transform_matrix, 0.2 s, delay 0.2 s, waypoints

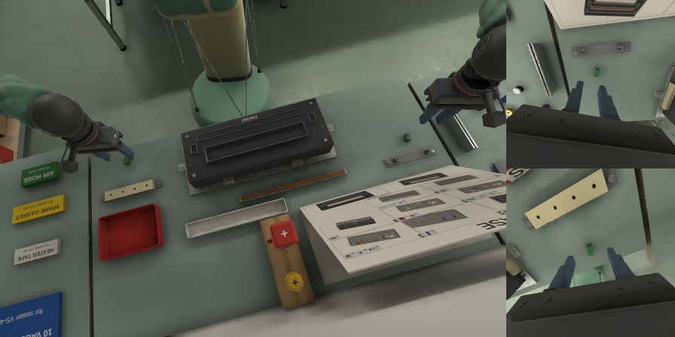R 695 -191 53, 0 -1 -100, 4 -100 1, 60. L 660 636 104, 0 0 -100, -8 -100 0, 28. Camera 975 241 665, -34 -7 -94, 1 100 -8
right matrix: 0.999 0.037 0.004 0.695 0.037 -0.999 -0.007 -0.191 0.004 0.007 -1.000 0.053; gripper: 0.060
left matrix: 0.996 -0.084 -0.002 0.660 -0.084 -0.996 0.002 0.636 -0.002 -0.002 -1.000 0.104; gripper: 0.028

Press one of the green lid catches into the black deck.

right matrix: 0.999 0.037 0.004 0.696 0.037 -0.999 -0.006 -0.190 0.004 0.006 -1.000 0.041; gripper: 0.028
left matrix: 0.997 -0.079 -0.002 0.660 -0.079 -0.997 0.001 0.637 -0.003 -0.001 -1.000 0.104
